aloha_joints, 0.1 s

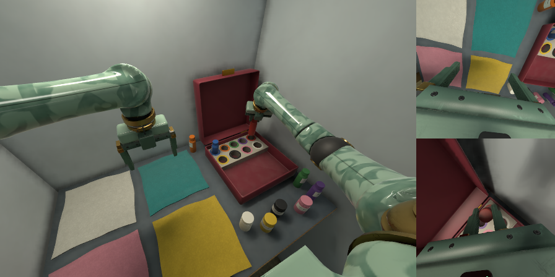R joints 54 43 -27 64 60 -91 62, 623 -523 158, 41 -27 -87, -57 -82 -1, 27. L joints 106 5 -98 80 133 -102 106, 474 -27 265, 0 0 -100, 0 -100 0, 110. Torso joints 360. Camera 135 -36 607, 68 -32 -66, -43 -90 0
[1.852, 0.090, -1.712, 1.400, 2.322, -1.785, 1.844, 1.00, 0.940, 0.749, -0.474, 1.119, 1.048, -1.592, 1.090, 0.24, 0.360]

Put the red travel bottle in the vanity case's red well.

[1.851, 0.091, -1.712, 1.400, 2.323, -1.785, 1.843, 1.00, 0.948, 0.734, -0.483, 1.060, 1.017, -1.532, 1.049, 0.20, 0.360]
